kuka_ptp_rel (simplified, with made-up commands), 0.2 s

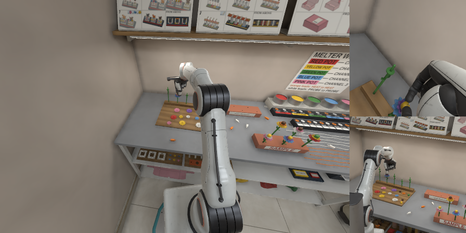R joints 1 38 68 -6 43 -19, 848 23 125, 0 0 -100, 100 7 0, 3, tips 23 48 156, 26 80 158, 9 64 89, -14 61 80, -31 59 72. Torso joints 419. Base. Camera 23 147 688, 70 -8 -71, -12 -99 0

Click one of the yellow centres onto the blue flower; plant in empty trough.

PTP_REL {A1 0.06, A2 0.12, A3 -0.37, A4 -0.06, A5 0.30, A6 -0.14}
GRIP(0.0)
SET_thumb({thumb_x 0.5, thumb_y -5.9, thumb_z 2.9})
SET_index({index_x -1.0, index_y 5.5, index_z 3.8})
SET_middle({middle_x 0.0, middle_y 1.0, middle_z -1.0})
SET_little({little_x 0.0, little_y -0.3, little_z -0.9})
